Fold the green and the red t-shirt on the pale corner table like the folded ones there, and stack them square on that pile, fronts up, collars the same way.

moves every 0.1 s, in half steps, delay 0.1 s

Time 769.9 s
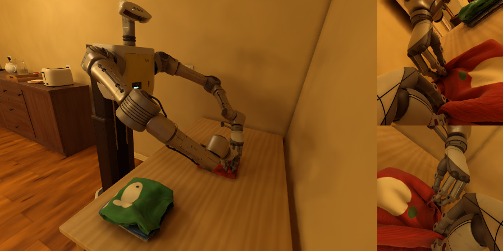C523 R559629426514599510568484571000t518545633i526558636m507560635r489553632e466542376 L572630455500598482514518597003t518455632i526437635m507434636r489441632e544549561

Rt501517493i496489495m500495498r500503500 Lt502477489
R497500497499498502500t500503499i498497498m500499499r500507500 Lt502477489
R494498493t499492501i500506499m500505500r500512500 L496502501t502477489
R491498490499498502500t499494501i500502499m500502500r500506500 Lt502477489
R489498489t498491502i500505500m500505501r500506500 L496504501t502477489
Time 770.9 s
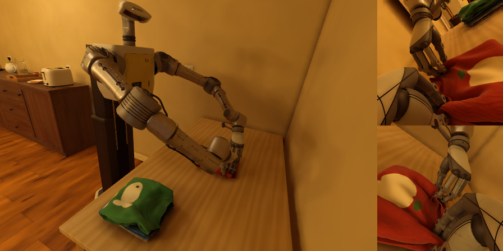C523 R556630423509599508567488573016t516534635i525567635m507567635r489567631e465540375 L572631455497599483514517598003t518455632i526437635m507434636r489441632e544550560

R495502497502498499500t499491499i500509500m500509500r500509500 Lt502477489
R495506497503500497500t498490499i500511500m500511500r500511500 L496504501t502477489
R498512499505500495500t498490500i500510500m500510500r500510500 Lt502477489
R498512501 L496504499t502477489
R498508501501500498500i500503500 Lt502477489
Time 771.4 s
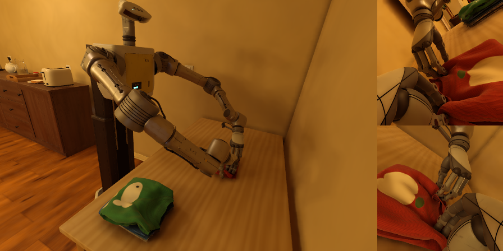C523 R555632422510599511567485573042t514522634i525580635m507580635r489581631e463544375 L572631455497599483514517598003t518455632i526437635m507434636r489441632e544550560

L496504501t502477489
Rt500499500i500501500 Lt502477489
Lt502477489
Lt502477489
Lt502477489
Rt500498500 Lt502477489
Lt502477489
Lt502477489
Lt502477489
Lt502477489
Ri500501501 Lt502477489
Rt500498500 Lt502477489
Lt502477489
Lt502477489
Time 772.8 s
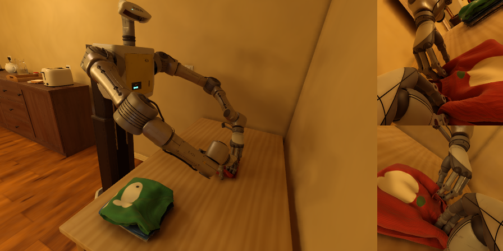C523 R556632422511599511567485573046t514520634i525582636m507582635r489583631e463545375 L572631455497599483514517598003t518455632i526437635m507435636r489441632e544550560

Rt500501500i500498500m500498500r500498500 Lt502477489
R498502501503500497500t500503500i500496499m500499500r500495500 Lt502477489
R501502502507500494500t501510499i499493499m500497500r500493500 Lt502477489
R501502504509500493500t501520496i499488497m500495498r500494500 Lt502477489
R502504506509500493500t502521495i499488497m500493498r500496500 Lt502477489
R501500504506500492500t502523493i499485496m500491498r500496500 Lt502477489
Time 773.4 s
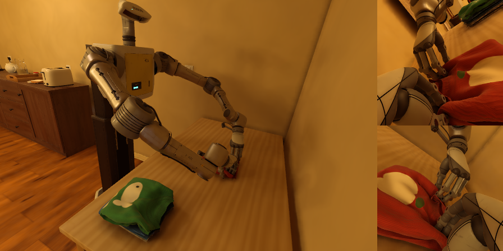C523 R556632423515598516566478572020t517537631i524570634m507576634r489575631e461549374 L572631455497599483514517598003t518455632i526437635m507435636r489441632e544550560

R499500502506500492500t500513496i499490498r500496500 Lt502477489
R501498502507500494500t497486505i501506503m500502502r500499500 Lt502477489
R501500502507500496500t497483506m500501502r500499500 Lt502477489
R501498504505500495500t498491504i501504502r500498500 Lt502477489
R502500506505500495500t500511497i500493498m500495499r500495500 Lt502477489
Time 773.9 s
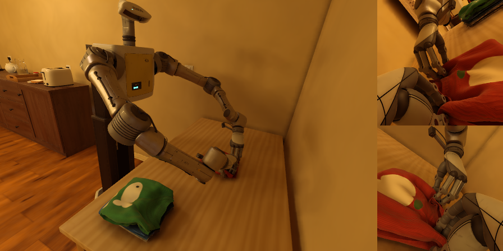C523 R557632424520596521565471571022t516534633i525571635m507573635r489572631e458554375 L572631455497599483514517598003t518455632i526437635m507435636r489441632e544550560

R501502504505500495500t502524491i499485495m500493497r500495500 Lt502477489
R502500506505500495500t502523492i499486496m500493498r500496500 Lt502477489
R499498504505500496500t501518492i499489496m500494498r500497500 Lt502477489
R501498504505500496500t500515494 Lt502477489
R501498502505500495500t501516493i498488496m499495499r500497500 Lt502477489
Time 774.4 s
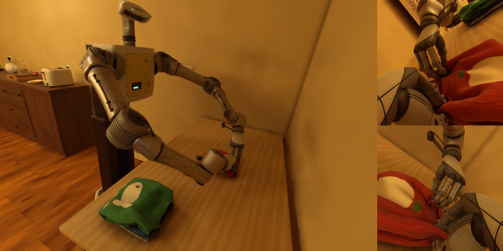C523 R558632425523594525563466569001t518548630i525563633m507566633r489566632e456559376 L572631455497599483514517598003t518455632i526437635m507435636r489441632e544550560

R501500502505500495500t501516493 Lt502477489
R499498504t501517493i498486496m500495499r500497500 Lt502477489
R501498504t501517492m500495498 Lt502477489
R501498504t501518492i498485495m500494498r500498500 Lt502477489
Rt501519491i498484494m500493498r500498500 Lt502477489
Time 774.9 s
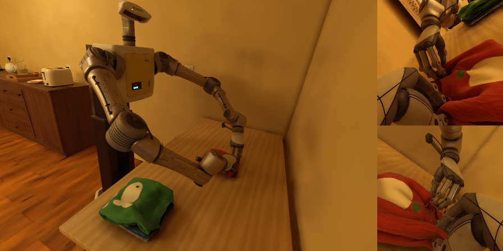C523 R558632425526593527562463569000t518548631i525563635m506564634r489562632e455561376 L572631455497599483514517598003t518455632i526437635m507435636r489441632e544550560

Rt501519491 Lt502477489
R499498502t501520491i497484494r500498500 Lt502477489
Rt502520491 Lt502477489
Rt502520491 Lt502477489
Rt502520490i498483493m499493497r500499500 Lt502477489
Rt502520490 Lt502477489
Rt502520490 Lt502477489
Rt502520490 Lt502477489
Rt502520490m500493497 Lt502477489
Rt502520490 Lt502477489
Rt502520490 Lt502477489
Rt502520490 Lt502477489
Rt502520490 Lt502477489
R498494501499500498500t502520490 L496500501499500498500t502477489
R499486502497500497500t502520490 L494492502499500496500t502477489
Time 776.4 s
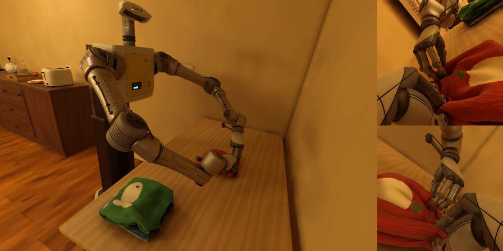C523 R559632426526593527562463569000t518548631i526563635m506563634r489559632e455561376 L572631455497599483514517598003t518455632i526437635m507435636r489441632e544550560

R497478503496500493500t502520490 L495482504498500492500t502477489
R494472502495500491500t502520490 L493474504495500491500t502477489e506478513
R492468502495500489500t502520490 L493468504495500489500t502477489
R492468502495500489500t502520490 L492468502495500489500t502477489
R495470504495500491500t502520490 L492470502495500489500t502477489
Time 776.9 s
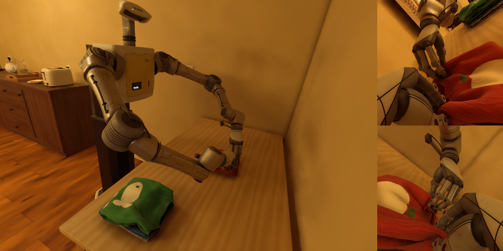C523 R558626426532592523560461570000t518548631i526563635m506563634r489559632e451558372 L572626455505598480515519597003t518455632i526437635m507435636r489441632e545544565

R495474504498500492500t502520490 L494474502495500491500t502477489
R497480503498498494500t502520490 L494482502496500495500t502477489
R496492501499498496500t502520490 L494490502t502477489
Rt502520490 Lt502477489
Rt502520490 Lt502477489
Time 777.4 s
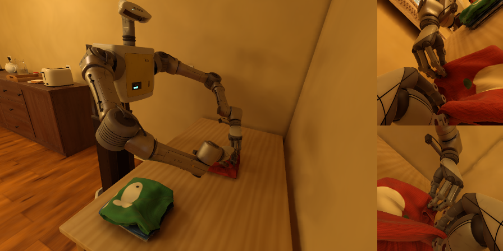C523 R558622426537590522557460571000t518548631i526563635m506563634r489559632e450557371 L571621456510597477516521596003t518455632i526437635m507435636r489441632e545543567

Rt502520490 Lt502477489
Rt502520490 Lt502477489
Rt502520490 Lt502477489
Rt502520490 Lt502477489
R499502502t502520490 L498500501t502477489
R501512504502500506500t502520490 L500508500502500501500t502477489
R504522505503500510500t502520490 L501516498504500505500t502477489
R505526505501500510500t502520490 L501522498505500509500t502477489
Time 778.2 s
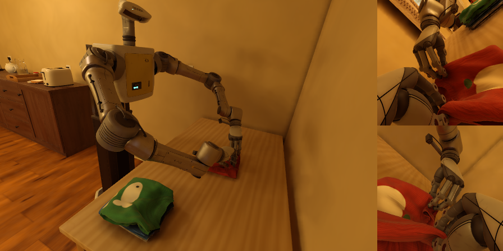C523 R558624427535591523558460571000t518548631i526563635m506563634r489559632e452558372 L571623456509597478516520597003t518455632i526437635m507435636r489441632e545544566

R505524505501502510500t502520490 L501524498505500509500t502477489e502512470
R504520505503502510500t502520490 L502526499505500509500t502477489e500514471
R503516503503500510500t502520490 L502524499505500509500t502477489
R502512501503500510500t502520490 L502522499505500509500t502477489
R501508502501500510500t501519491i496484494 L501516498504500507500t502477489
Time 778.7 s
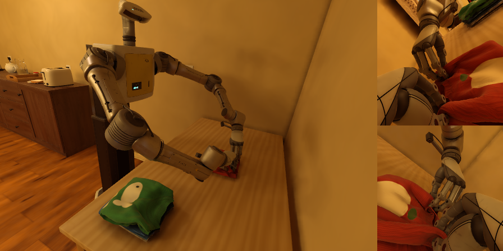C523 R559630427526593524562464570000t518548631i526563635m506563634r489559632e456558376 L572630455500598482514518597003t518455632i526437635m507435636r489441632e545547560

R500502500498500509500t500511496i497488496m500495499r500501500 L500510500t502477489
R498498501494500508500t498496501i498498499m500500501r500505500 Lt502477489
R496496501493500506500t498487503i500504500m500504501r500508500 Lt502477489
R496496501493500506500i500502500m500502501r500505500 Lt502477489
R496496499493500506500t497485502i500506500m500506500r500506500 Lt502477489
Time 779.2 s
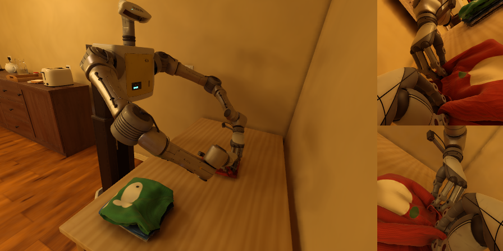C523 R559631428520596522564471571007t517541633i525564635m506565635r489565632e460553376 L573631455498599483514517598003t518455632i526437635m507435636r489441632e545548559

R496494499491502507500t499495501i500502500m500502500r500502500 Lt502477489
R494496500491502507500t499495500i500505500m500505500r500505500 Lt502477489
R496494499493500506500t500499500i500502500m500502500r500502500 Lt502477489
R496494499493500506500t499496500i500505500m500505500r500505500 Lt502477489
R496494499493500506500t500499500i500502500m500502500r500502500 Lt502477489
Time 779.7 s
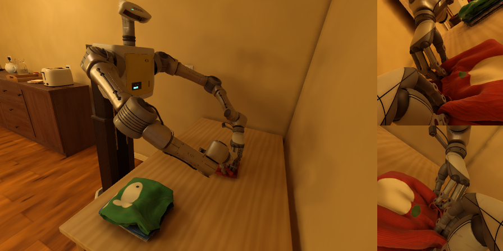C523 R558630427515598516566479572022t515531634i525569635m506570635r489570632e464546375 L573631455498599483514517598003t518455632i526437635m507435636r489441632e545548559

R494496500493500506500t499496500i500505500m500504500r500505500 Lt502477489
R494496500493500506500t500498500i500502500m500502500r500502500 Lt502477489
R496494499493500506500t499495500i500505500m500505500r500505500 Lt502477489
R498496499494500508500t500498500i500501500m500502500r500501500 Lt502477489
R498496501493500506500t499496500i500504500m500504500r500504500 Lt502477489
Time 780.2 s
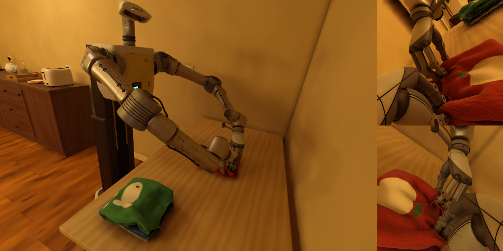C523 R557629426509599510567487573032t515526634i525575635m506575635r489576632e467540376 L573631455498599483514517598003t518455632i526437635m507435636r489441632e545548559

R498498501493500506500t499494500i500506500m500506500r500506500 Lt502477489
Rt498491500i500510501m500509500r500510500 Lt502477489
R498498501t498489500i500511501m500511500r500511500 Lt502477489
Rt498489500i500511500m500511500r500511500 Lt502477489
Lt502477489
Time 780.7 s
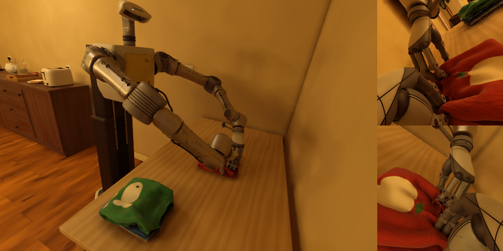C523 R557629426506600506568491573054t513516634i525586636m506587635r489587632e469537377 L573631455498599483514517598003t518455632i526437635m507435636r489441632e545548559

Lt502477489
Lt502477489
Lt502477489
Lt502477489
Lt502477489
Lt502477489
R498500501m500499500r500499500 Lt502477489
R498506501 Lt502477489
R498512501i500499500m501500500r500498500 Lt502477489
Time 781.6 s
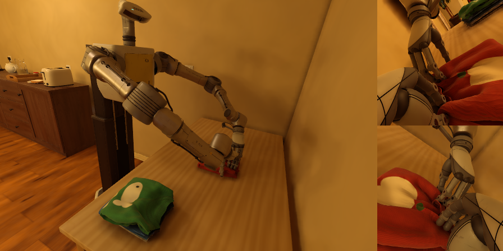C523 R557629426506600506568491573065t512510634i525591635m506592635r489592632e469537377 L573631455498599483514517598003t518455632i526437635m507435636r489441632e545548559

R498514501501500498500t500506499i500496500m500499500r500495500 Lt502477489
R499510502t500501500i500498500m500498500r500499500 Lt502477489
R499508502501498498500t500503500i500497500r500498500 Lt502477489
R501504502t500509500i500493500m500495500r500496500 Lt502477489
R501502502502500499500t500502500i500499500m500498500r500499500 Lt502477489
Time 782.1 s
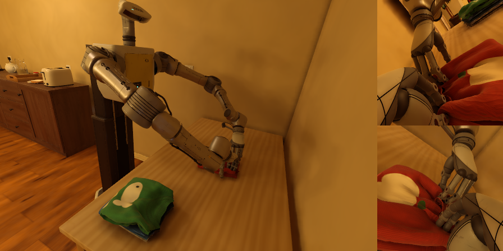C523 R557632427507599508567490574060t512513634i525588635m506590635r489589632e469541378 L573631455498599483514517598003t518455632i526437635m507435636r489441632e545548559

R501502502502500499500t500506499i500496500m500498500r500497500 Lt502477489
R501502502t500498500i500500501m500498500r500500499 Lt502477489
R501500504t500501500i500498500m500497500r500497500 Lt502477489
R501500504501500498500t500503500i500497500m500499500r500496500 Lt502477489
R501502504t501512499i500493499m500497500r500494500 Lt502477489
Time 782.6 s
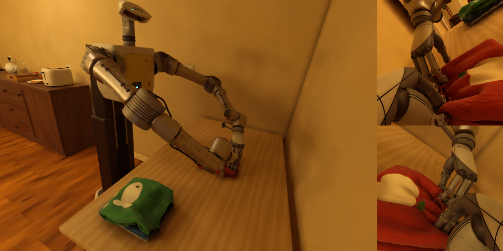C523 R558632427508599509567488574051t513517634i525584636m506585635r489585631e468542378 L573631455498599483514517598003t518455632i526437635m507435636r489441632e545548559

R501502504t502523496i499488498m500494499r500495500 Lt502477489
R502502506502500499500t502522496i499488498m500493499r500496500 Lt502477489
R501500504t502522493i499485497m500491498r500495500 Lt502477489
R501500502501500498500t500512496m500493499r500494500 Lt502477489
R501500502501500498500t499502500i500493499m500495500r500493500 Lt502477489
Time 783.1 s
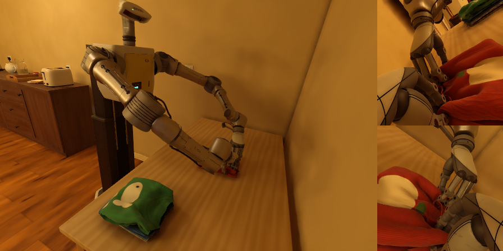C523 R559632429509599510566486573014t518543629i524571633m506576633r489577631e468544379 L573631455498599483514517598003t518455632i526437635m507435636r489441632e545548559

R501500502503500497500t497494503i500498500m500499501r500494500 Lt502477489
R501500502t497492503i500500501m500500501r500495500 Lt502477489
R501500502503500497500t498494502m500500501 Lt502477489
R501500502t498494502i500502501r500501500 Lt502477489
R501500502501502498500t498492502i501504501m500500501r500503500 Lt502477489
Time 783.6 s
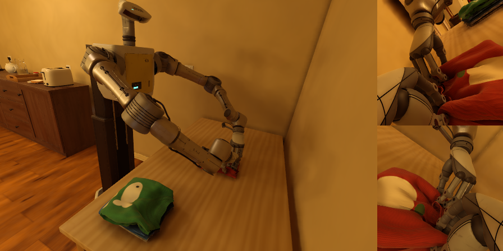C523 R559632429512598513566483573017t516537632i524569634m506572634r489570631e467546379 L573631455498599483514517598003t518455632i526437635m507435636r489441632e545548559

R501500504503502497500i501504502m500500501 Lt502477489
R501500504503500497500t499497501i501501501m500499501r499500500 Lt502477489
R501502502503500497500t500502500i500501500m500501500r500497500 Lt502477489
R501502502t501512497i499495498m500497499r500495500 Lt502477489
R499502502502500499500t502521494i499491497m500495498 Lt502477489
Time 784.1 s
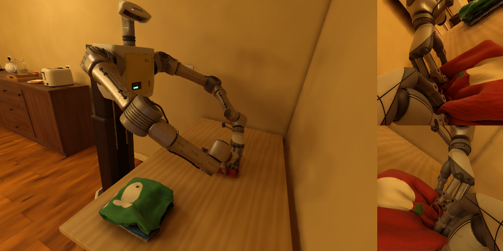C523 R560632430514598515566479572022t516532633i525570635m506572635r488571631e466549379 L573631455498599483514517598003t518455632i526437635m507435636r489441632e545548559

Rt501519494 Lt502477489
Rt500510497 Lt502477489
Rt499503499i499496499m500498500r500499500 Lt502477489
Rt499499501i500498501m500500501 Lt502477489
Rt498496502i500500501r500498500 Lt502477489
Rt499496502r500498500 Lt502477489
Rt499498501m500499500r500497500 Lt502477489
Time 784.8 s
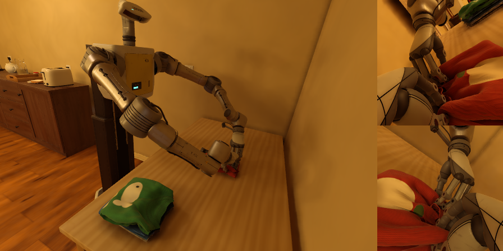C523 R560632430514598516566479572011t517541633i525567635m506569635r489566631e466549379 L573631455498599483514517598003t518455632i526437635m507435636r489441632e545548559

Rt499498500 Lt502477489
Rt499498500 Lt502477489
Rt499498501i500501501 Lt502477489
Rt499498501 Lt502477489
Rm500500501 Lt502477489
Rr500499500 Lt502477489
Lt502477489
R500502500499500498500t500498500r500500499 Lt502477489
R501502502501500498500t500498501i501500500m500499500r500501500 Lt502477489
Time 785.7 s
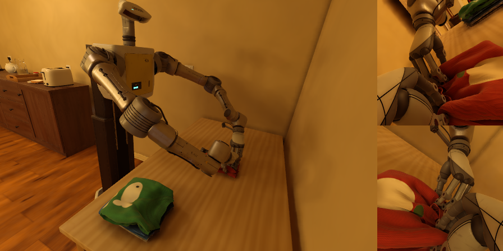C523 R560632430514598516566479572013t516538634i524567635m506568635r489563632e466549379 L573631455498599483514517598003t518455632i526437635m507435636r489441632e545548559

R501502502503500497500t500499501i500497500m500496500 Lt502477489
R501502504t500507498i500496499m500498499r500499500 Lt502477489
R501504504503500497500t502520493i498490497m500494498r500498500 Lt502477489
R501504504t503530487i498484494m500491496r500497500 Lt502477489
R501502504503500497500t503526488 Lt502477489
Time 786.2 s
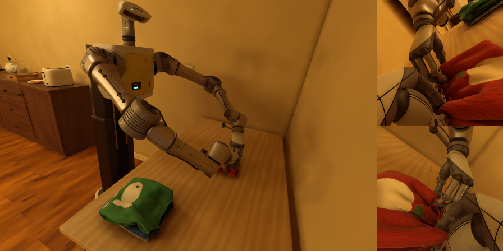C523 R561633431516597518565476572005t517543632i524564635m507565634r489563631e464552379 L573631455498599483514517598003t518455632i526437635m507435636r489441632e545548559

Rt502524489 Lt502477489
Rt502524489r500498500 Lt502477489
R499502502t502524489 Lt502477489
Rt502524489i497485494m499492497 Lt502477489
Rt502525489 Lt502477489
Rt502525489 Lt502477489
Rt502525489 Lt502477489
Rt502525488i498484494r500498499 Lt502477489
Rt502525488 Lt502477489
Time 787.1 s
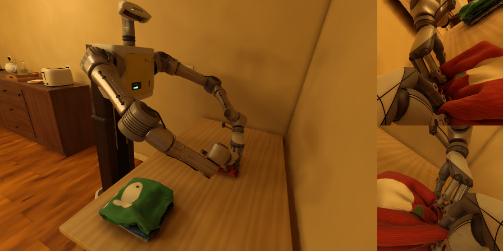C523 R561633431518597519565474571003t518544633i524563635m507564635r489560631e464553379 L573631455498599483514517598003t518455632i526437635m507435636r489441632e545548559

Rt502525488m500491497 Lt502477489
Rt503525488 Lt502477489
Rt503525488 Lt502477489
Rt503525488r500498500 Lt502477489
Rt503526488i499483493 L496502501t502477489
R498496501499500498500t503526488 L496496501499500498500t502477489
R496488501498500494500t503526488 L494488502498500494500t502477489
R494480502498500492500t503526488 L494482502498500492500t502477489
R492472500496500493500t503526488i497483494m499491496 L493476504498500492500t502477489
R492468500496500493500t503526488 L493472504495500491500t502477489
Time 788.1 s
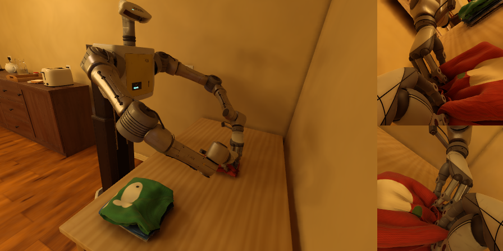C523 R561630431521596518564473572003t518544633i525563635m507564635r489560632e462551376 L572629455501598482514517597003t518455632i526437635m507435636r489441632e546545562

R492468500495500491500t503526488 L492470502495500491500t502477489
R494470500497500490500t503527487i497483493m499490496r500497499 L492474502495500491500t502477489
R494472500498500492500t503527487 L492476502496500493500t502477489e504482507
R493476498498500494500t503527487 L494478502496500493500t502477489
R494480500496500495500t503527487 L494480502t502477489
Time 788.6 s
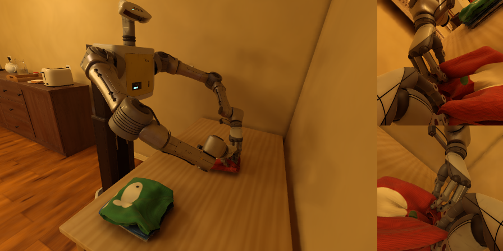C523 R560623430528595515562471573003t517543633i525562635m506563635r489559632e459547372 L572622456508597479516520597003t518455632i526437635m507435636r489441632e547540566

Rt503527487 Lt502477489
Rt503527487 L494494502499500498500t502477489
R498498501t503527487 Lt502477489
Rt503527487 Lt502477489
Rt503527487 Lt502477489
